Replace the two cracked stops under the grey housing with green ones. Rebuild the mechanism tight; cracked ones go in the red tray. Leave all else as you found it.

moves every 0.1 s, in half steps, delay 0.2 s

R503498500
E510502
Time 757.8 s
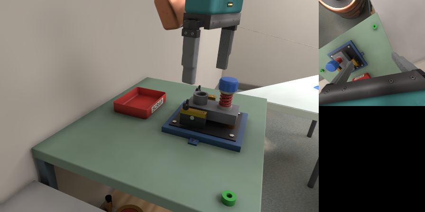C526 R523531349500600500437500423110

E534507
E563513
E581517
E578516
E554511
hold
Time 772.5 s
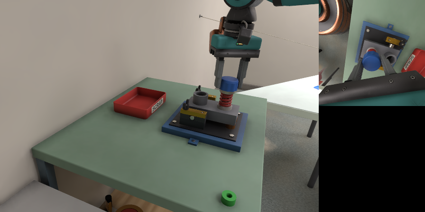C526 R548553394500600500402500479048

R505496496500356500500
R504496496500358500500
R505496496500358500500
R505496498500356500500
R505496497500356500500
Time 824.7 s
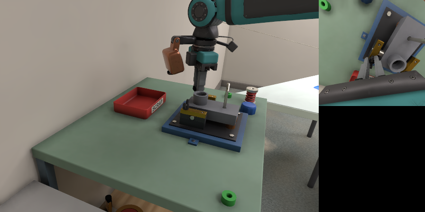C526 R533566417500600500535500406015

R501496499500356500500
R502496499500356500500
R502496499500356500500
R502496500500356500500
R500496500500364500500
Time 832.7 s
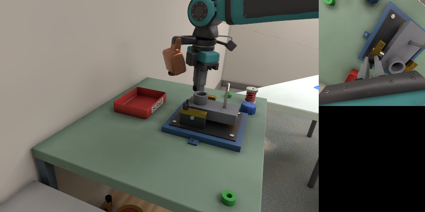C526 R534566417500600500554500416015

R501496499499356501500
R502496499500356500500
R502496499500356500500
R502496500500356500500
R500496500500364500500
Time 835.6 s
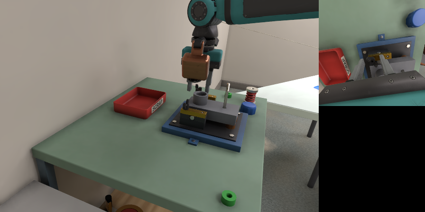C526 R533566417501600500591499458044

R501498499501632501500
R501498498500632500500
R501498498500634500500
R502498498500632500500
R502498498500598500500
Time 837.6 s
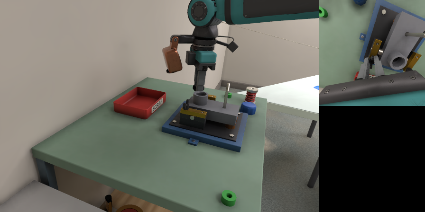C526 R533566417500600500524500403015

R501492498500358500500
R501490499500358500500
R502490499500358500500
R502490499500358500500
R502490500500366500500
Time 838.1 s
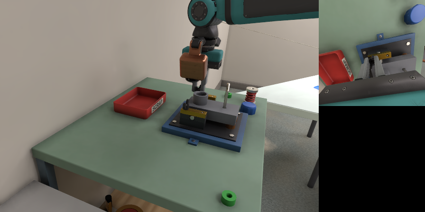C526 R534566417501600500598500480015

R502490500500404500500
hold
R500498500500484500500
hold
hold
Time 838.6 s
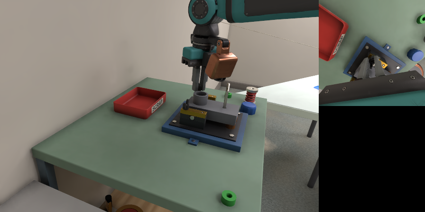C526 R534565417500600500591500541015

hold
R501486498
R503470499
R502450501500504500500
R505440504500512500500
R508452517500536500500
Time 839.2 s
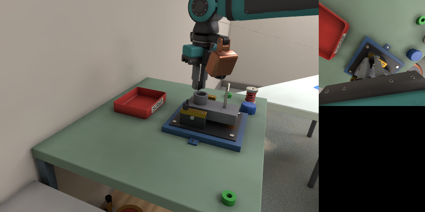C526 R534561417500600500591500541015

R514472532500564500500
R520490548500594500500
R522504558500614500500
R525528561500624500500
R525556563500626502500
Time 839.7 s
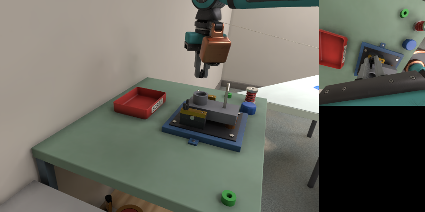C526 R536555424501600500600499495015

R526588564500626502500
R526608563503626501500
R524610559502618499500
R520598551501604499500
R515572535500572500500
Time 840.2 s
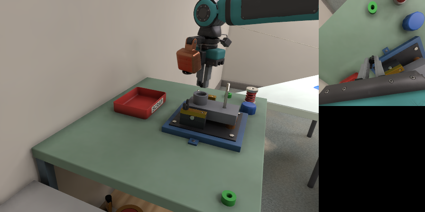C526 R541573438500600500557500418015

R509550518500542500500
R504522506
R502508501502506501500
R501500498
hold
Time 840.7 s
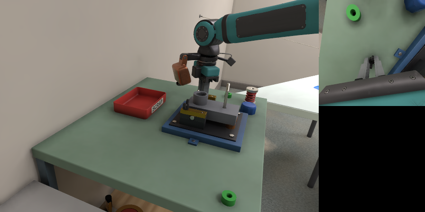C526 R543584443500600500526499404015

hold
hold
R501498498500500500521
hold
hold
hold
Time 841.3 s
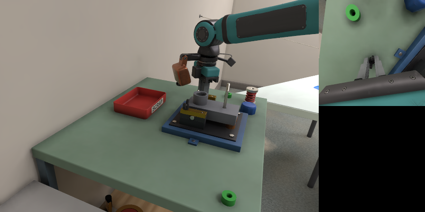C526 R543584443500600500526500403027

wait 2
R501482498
R501464498
R501432496500506500500
R500406492500516500540
R499390481500540500540
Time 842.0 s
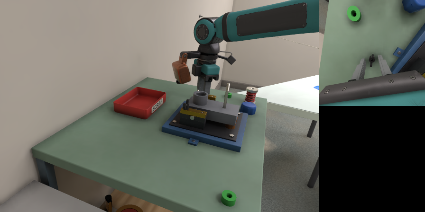C526 R543579443500600500525500403036

R497390469500568500540
R495416459500592500523
R493446453500606500500
R493474450500612500500
R492488448500616500500
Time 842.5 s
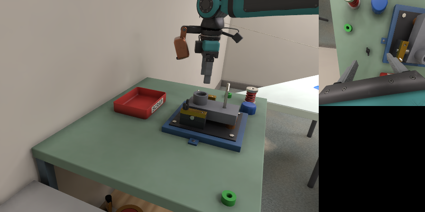C526 R542560437500600500478500403084

R494494448500616500500
R494498449500616500500
R494498449500616500500
R493496448500616500500
R494498449500616500500
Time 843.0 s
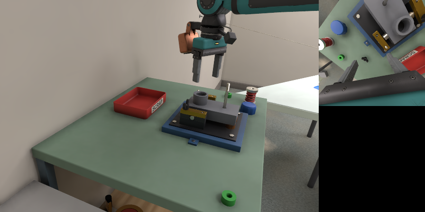C526 R540559426500600500412500452084

R494498451500612500500
R495496455500602500500
R496498462500586500500
R498506474500558500500
R500516485500532500500
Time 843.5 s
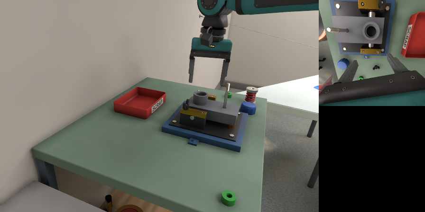C526 R539559417500600500404500528084

R502524493
R501528497
R502522499
hold
hold
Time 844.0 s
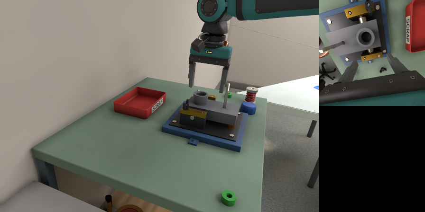C526 R539563415500600500409500541084

hold
R501510497
R501522497
R501528497
R502526499
R502516499
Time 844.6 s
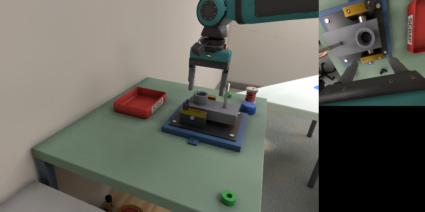C526 R539567415500600500409500541084

hold
hold
R502498499502500499472
hold
hold
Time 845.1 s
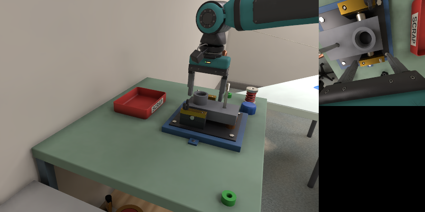C526 R539570415500600500409500541083

hold
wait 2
R501484497
R501470497
R502444499
R502426499
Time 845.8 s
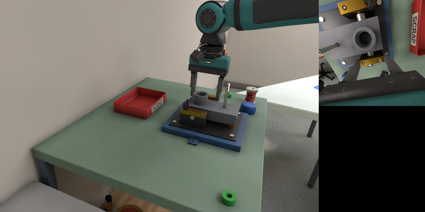C526 R539569415500600500409500541068

R501424502
R498438505
R487466525
R473492553
R455534586
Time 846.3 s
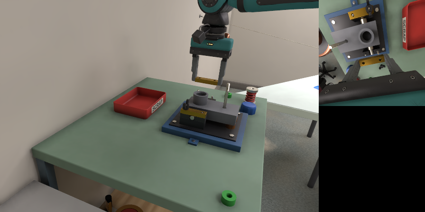C526 R539556416500600501409500541068

R444568610
R438596622
R442608620
R453602595
R468590567
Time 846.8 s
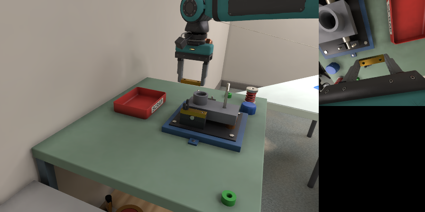C526 R527569438501600500409501541068

R484564533501500502500
R494542511
R498520501
hold
hold
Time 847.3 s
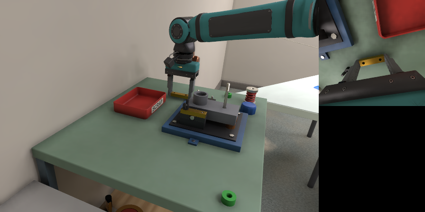C526 R523584447500600500409500541068

R501498497
hold
hold
R502498499500500500516
hold
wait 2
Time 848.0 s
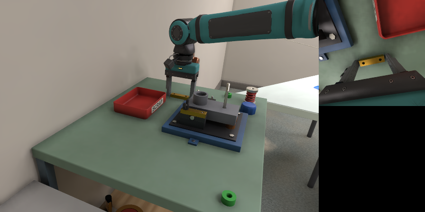C526 R523584447500600500409500541084

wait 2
R499480498
R501460497
R499424494
R501396482500498500460
R499376448500492500460
R499372409500486500462
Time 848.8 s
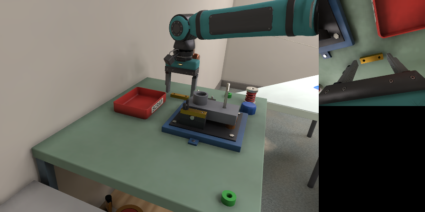C526 R523579446500600500409500541084

R497392373500480500500
R499418352500476500500
R497454341500474500500
R495480337500474500500
R496500339500474500500
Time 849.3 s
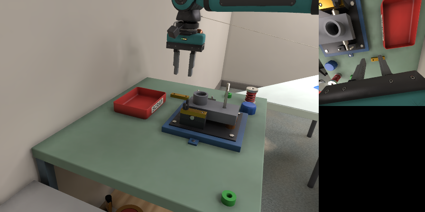C526 R522556428500600500405500531036

R498514346498476500500
R498526372498480500500
R501532407498486500500
R501526447
hold
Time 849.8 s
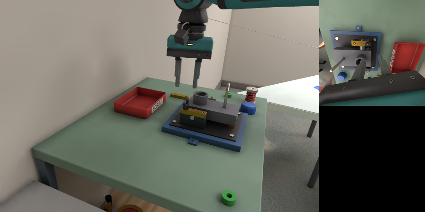C526 R521555396500600501401500514036

R501502494
hold
hold
R502504500
R502514498
R502528498
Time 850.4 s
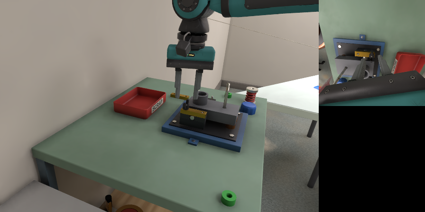C526 R521559389500600500401500510036

R502536498
R502534500
R502524500
R504512500
hold
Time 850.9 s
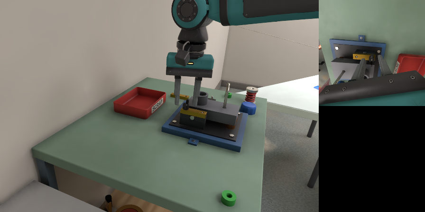C526 R521565389500600500401500510036

hold
R502496500500500500471
hold
hold
R502498500
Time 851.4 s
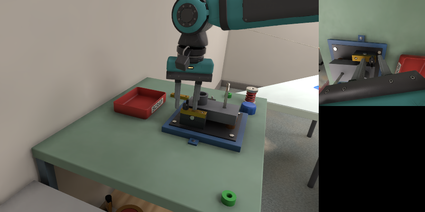C526 R521567389500600500401500510016

hold
hold
R502498500500456500500
R502498500500410500500
R502498500500372500500
R502498500500360502500
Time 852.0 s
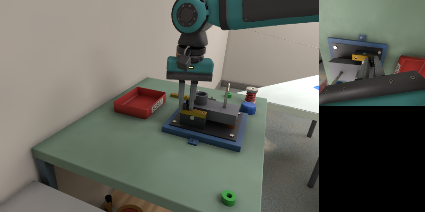C526 R521567389501600500400500491015

R500498500499358502500
R500498500499358502500
R500498500499358502500
R500498500498360501500
R500498500498360501500
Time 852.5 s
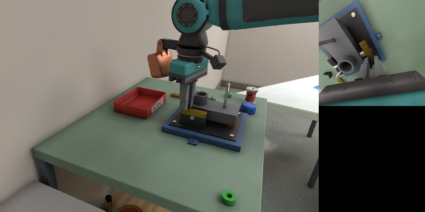C526 R521567389500600500447500415015

R500498500500360500500
R500498498500358500500
R500498498500358500500
R501498498500358500500
R501498498500360500500
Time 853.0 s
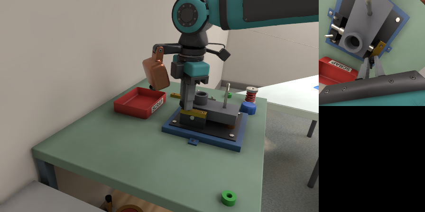C526 R521566389500600500545500411015

R501498499500360500500
R501498497500360500500
R501498497500358500500
R502498498500358500500
R502498498500358500500
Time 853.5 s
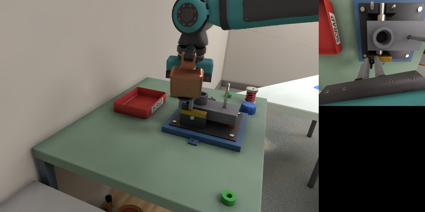C526 R521566389500600500600500492015

R502498499500366500500
R502498496500406500500
R502498497500450500500
hold
hold
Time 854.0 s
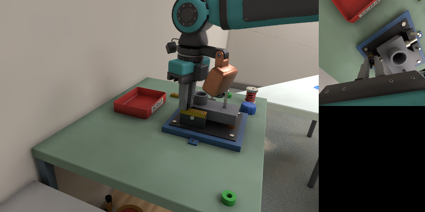C526 R521566389500600500568500573015

hold
R502498499500500500500
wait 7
R502498499500500500529
hold
hold
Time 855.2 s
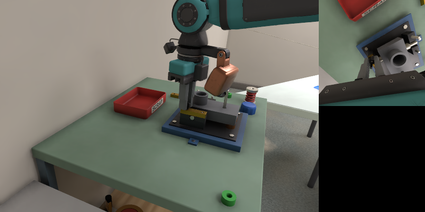C526 R521566389500600500565500576015

hold
hold
R503496500500528500500
R503496500500568500500
R503498497500608500500
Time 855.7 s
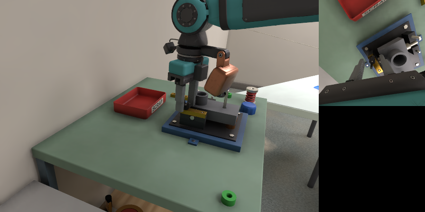C526 R521567389500600500565500576044

R503498497500630500500
R503498499500640500500
R502496501500642500500
R502498500500644502500
R502498500500644502500
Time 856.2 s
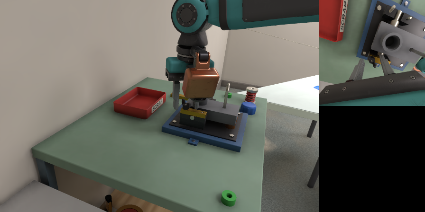C526 R521566389501600500600499495044

R502498499501644502500
R502496499500644500500
R502498499500644500500
R503498500500644500500
R503498499500644500500
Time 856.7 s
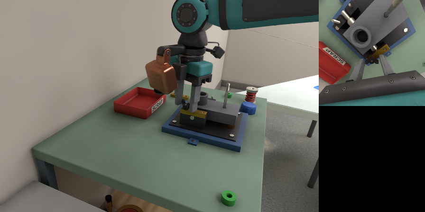C526 R521566389500600500545500411044

R502496499500644500500
R502496500500644502500
R502498500502644502500
R502498499502642499500
R502498499500642500500
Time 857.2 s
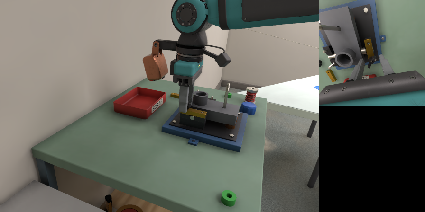C526 R521566389500600500445500416044

R501496499500644500500
R503496499500644500500
R503496499500644500500
R502498500500644500500
R502498500500644500500
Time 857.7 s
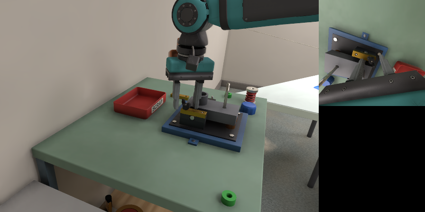C526 R521566389500600500400500495044

R502498499500644500500
R502498499500644500500
R503498500500644500500
R503496500500644500500
R503496499498642499500
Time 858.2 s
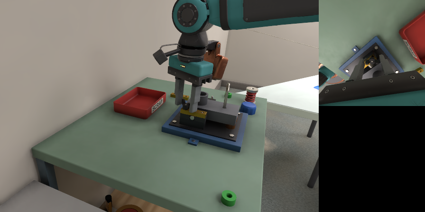C526 R521567389500600500455500589044

R502496499498622499500
R502498500500578500500
R502498500500536500500
hold
R502498499500500500463
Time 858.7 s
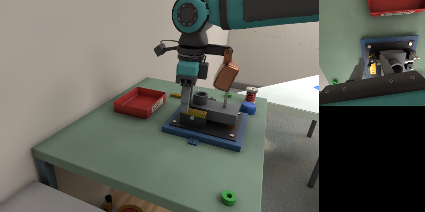C526 R521566389500600500528500596044

hold
hold
R502496499500500500500
hold
hold
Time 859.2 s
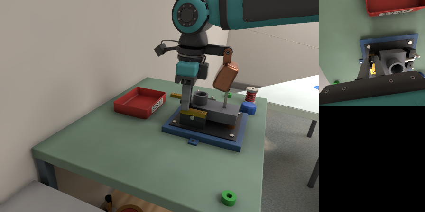C526 R521567389500600500529500596015

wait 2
R502496499500454500500
R502496499500406500500
R501496498500368500500
R502496498500358500500
R500496498500358500500
R501496498500356500500
